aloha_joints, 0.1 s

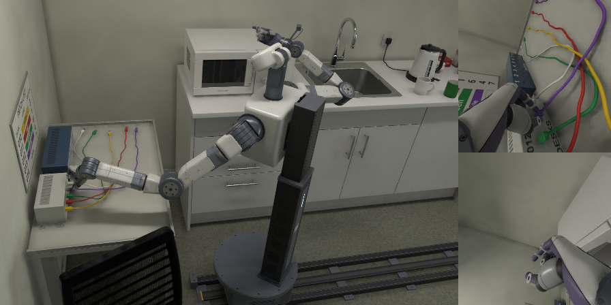R joints 106 130 -67 136 -68 18 -73, 340 -407 573, 62 69 37, 77 -63 -12, 14, tips 15 26 125, 16 67 125, 6 44 75, -10 40 66, -21 39 59. L joints 40 35 11 56 50 -70 -88, 669 554 60, 38 33 -87, -66 75 -1, 2, tips 15 -34 124, 16 -57 126, 7 -45 63, -10 -43 56, -22 -42 51. Torso joints 656. Base. Camera -519 1539 1303, 36 -74 -57, -87 -49 8
[0.691, 0.613, 0.198, 0.981, 0.880, -1.214, -1.541, 0.02, 0.015, -0.034, 0.124, 0.016, -0.057, 0.126, 0.007, -0.045, 0.063, -0.010, -0.043, 0.056, -0.022, -0.042, 0.051, 1.845, 2.264, -1.172, 2.375, -1.191, 0.316, -1.274, 0.15, 0.015, 0.026, 0.125, 0.016, 0.067, 0.125, 0.006, 0.044, 0.075, -0.010, 0.040, 0.066, -0.021, 0.039, 0.059, 0.656, 0.000, 0.000, 0.000]

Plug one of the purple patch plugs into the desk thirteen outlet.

[0.712, 0.615, 0.193, 0.947, 0.880, -1.207, -1.558, 0.00, 0.018, -0.060, 0.115, 0.021, -0.032, 0.115, 0.007, -0.045, 0.062, -0.010, -0.044, 0.056, -0.021, -0.042, 0.051, 1.841, 2.263, -1.169, 2.376, -1.194, 0.313, -1.270, 0.15, 0.015, 0.026, 0.125, 0.015, 0.067, 0.125, 0.006, 0.044, 0.075, -0.010, 0.040, 0.066, -0.020, 0.039, 0.059, 0.656, 0.000, 0.000, 0.000]
